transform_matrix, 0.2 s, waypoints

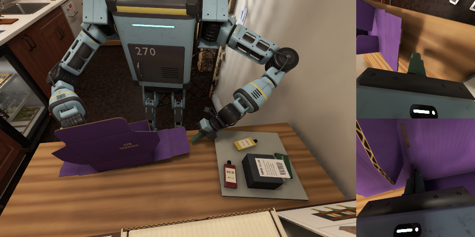R 516 -208 838, 23 21 -95, -23 96 15, 2. L 375 209 863, 15 -63 -77, -19 74 -64, 0. Base. Camera 819 152 1495, -67 -4 -74, -8 100 2
right matrix: -0.945 -0.231 0.233 0.516 -0.184 0.961 0.208 -0.208 -0.272 0.154 -0.950 0.838; gripper: 0.002
left matrix: -0.971 -0.186 0.149 0.375 -0.238 0.743 -0.625 0.209 0.005 -0.643 -0.766 0.863; gripper: 0.000
base: 0.000 0.000 0.000

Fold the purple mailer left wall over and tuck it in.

right matrix: -0.943 -0.234 0.236 0.516 -0.183 0.958 0.220 -0.208 -0.277 0.165 -0.947 0.837; gripper: 0.000
left matrix: -0.971 -0.186 0.150 0.379 -0.239 0.744 -0.624 0.193 0.004 -0.642 -0.767 0.859
